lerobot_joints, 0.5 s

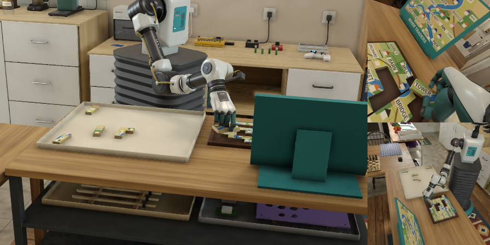R joints 36 12 84 -8 -83 28, 599 -373 54, 0 0 -100, 84 -54 0, 13, tips 18 27 107, 18 65 108, 6 45 62, -10 43 56, -22 42 51. Torso joints 282. Base. Camera 1516 -1796 708, -58 74 -35, 78 62 3
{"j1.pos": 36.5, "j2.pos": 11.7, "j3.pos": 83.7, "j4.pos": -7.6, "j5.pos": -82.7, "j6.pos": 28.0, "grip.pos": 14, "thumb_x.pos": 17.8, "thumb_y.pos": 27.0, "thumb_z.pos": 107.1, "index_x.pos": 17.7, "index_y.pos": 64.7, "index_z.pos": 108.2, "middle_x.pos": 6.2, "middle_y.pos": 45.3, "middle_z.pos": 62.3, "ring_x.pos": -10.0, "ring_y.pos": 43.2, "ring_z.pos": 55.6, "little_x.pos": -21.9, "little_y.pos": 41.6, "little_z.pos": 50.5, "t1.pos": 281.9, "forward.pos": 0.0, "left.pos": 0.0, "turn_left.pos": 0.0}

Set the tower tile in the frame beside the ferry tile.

{"j1.pos": 46.3, "j2.pos": -4.1, "j3.pos": 61.0, "j4.pos": -35.9, "j5.pos": -84.3, "j6.pos": 59.6, "grip.pos": 0, "thumb_x.pos": 18.1, "thumb_y.pos": 36.1, "thumb_z.pos": 102.9, "index_x.pos": 19.5, "index_y.pos": 54.3, "index_z.pos": 103.2, "middle_x.pos": 6.3, "middle_y.pos": 45.3, "middle_z.pos": 62.3, "ring_x.pos": -10.3, "ring_y.pos": 42.6, "ring_z.pos": 55.7, "little_x.pos": -21.5, "little_y.pos": 41.7, "little_z.pos": 50.5, "t1.pos": 281.9, "forward.pos": 0.0, "left.pos": 0.0, "turn_left.pos": 0.0}
